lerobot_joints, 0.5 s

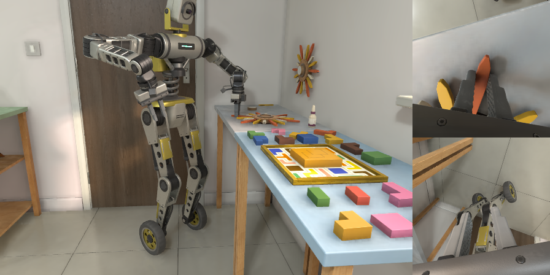R joints 70 80 -83 88 -69 80 20, 382 -411 941, -8 39 -92, -30 -89 -35, 28. L joints 21 53 -48 128 -129 96 78, 294 213 852, -1 0 -100, -33 94 0, 17. Torso joints 465. Base. Camera 1255 -1100 1145, -65 71 -26, 74 67 0
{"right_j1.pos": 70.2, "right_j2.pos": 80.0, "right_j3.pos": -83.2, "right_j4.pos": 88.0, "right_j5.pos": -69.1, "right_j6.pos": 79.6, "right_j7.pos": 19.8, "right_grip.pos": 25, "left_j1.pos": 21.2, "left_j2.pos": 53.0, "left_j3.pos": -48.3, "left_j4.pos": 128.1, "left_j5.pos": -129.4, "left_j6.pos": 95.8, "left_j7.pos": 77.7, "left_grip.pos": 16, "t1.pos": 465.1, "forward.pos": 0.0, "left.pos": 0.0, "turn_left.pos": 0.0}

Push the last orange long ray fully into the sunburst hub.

{"right_j1.pos": 70.3, "right_j2.pos": 79.6, "right_j3.pos": -83.3, "right_j4.pos": 87.7, "right_j5.pos": -69.2, "right_j6.pos": 79.7, "right_j7.pos": 19.9, "right_grip.pos": 25, "left_j1.pos": 23.3, "left_j2.pos": 52.6, "left_j3.pos": -47.4, "left_j4.pos": 124.3, "left_j5.pos": -129.0, "left_j6.pos": 95.0, "left_j7.pos": 74.7, "left_grip.pos": 7, "t1.pos": 465.0, "forward.pos": -0.1, "left.pos": 0.0, "turn_left.pos": 0.0}
